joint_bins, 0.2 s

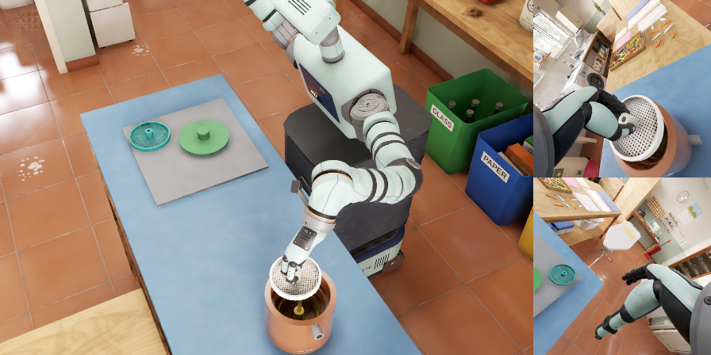R joints 158 71 -75 64 154 -147 87, 502 -277 419, 0 0 -100, 100 0 0, 81, tips 13 -10 103, 18 89 104, 3 90 105. L joints 97 94 -43 62 109 -107 53, 583 588 189, 0 -1 -100, -88 -47 0, 14, tips 13 -26 104, 18 -53 105, 3 -53 105. Torso joints 105. Base. Camera 922 1114 1126, -32 -61 -73, -88 47 -1

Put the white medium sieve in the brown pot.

128 128 128 128 128 128 128 255 128 128 128 128 128 128 128 128 128 123 130 128 122 125 135 123 0 128 128 128 128 128 128 128 128 128 128 128 128 128
